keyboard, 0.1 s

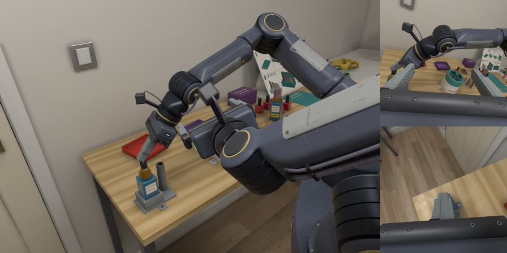R -159 400 596, -59 78 -19, -31 0 95, 0. L 21 241 495, -22 16 96, 92 -30 26, 110. Base. Camera 564, -3 47 88, 100 7 0

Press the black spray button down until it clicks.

-
